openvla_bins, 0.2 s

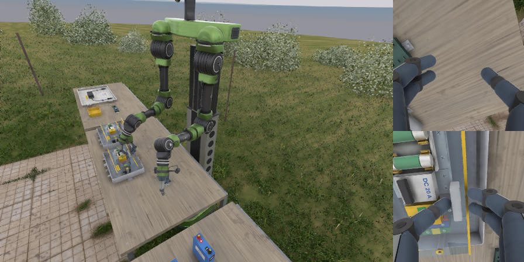R -463 146 1290, -1 84 55, 84 -29 46, 21, tips 0 -18 144, 12 20 146, -12 20 147. L -171 295 1000, -4 84 54, -1 54 -84, 61, tips 0 40 146, 12 -38 147, -12 -39 147. Base. Camera 1800, 4 -84 -54

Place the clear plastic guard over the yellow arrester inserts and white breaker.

128 120 118 128 128 128 66 128 127 128 128 128 128 128 128 128 128 128 128 128 128 128 124 128 128 128 128 128 128 128 128 128 128 128 128
